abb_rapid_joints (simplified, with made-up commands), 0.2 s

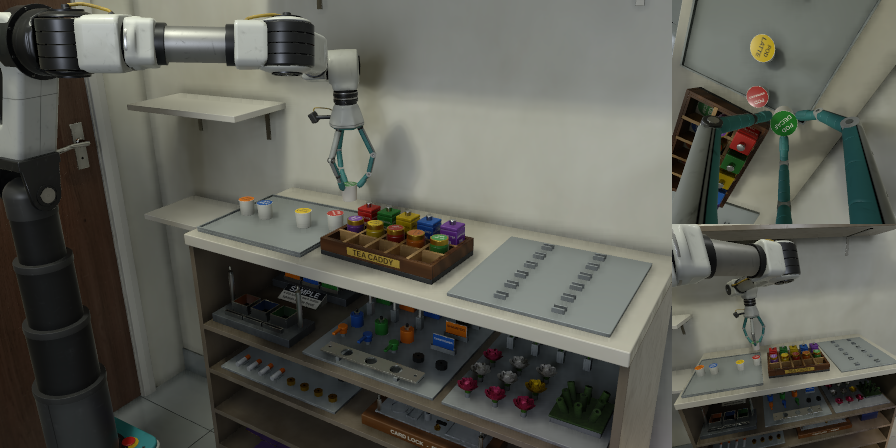R joints 86 57 -100 89 87 -76 37, 607 -411 112, 1 0 -100, 100 -8 1, 40, tips 0 -27 199, 23 13 199, -22 13 199. Torso joints 503. Base. Camera -708 -1270 604, 77 53 -36, 55 -83 -4
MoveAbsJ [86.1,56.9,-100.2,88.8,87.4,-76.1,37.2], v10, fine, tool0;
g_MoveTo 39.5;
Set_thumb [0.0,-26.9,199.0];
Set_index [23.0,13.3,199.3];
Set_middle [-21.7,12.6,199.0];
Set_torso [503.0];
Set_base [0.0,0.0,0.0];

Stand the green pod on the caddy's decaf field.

MoveAbsJ [87.6,66.1,-99.2,98.9,87.0,-78.8,38.4], v300, fine, tool0;
g_MoveTo 24.5;
Set_thumb [0.0,-23.9,199.2];
Set_index [18.8,11.4,198.5];
Set_middle [-17.5,10.1,197.8];
Set_base [0.0,0.1,0.0];
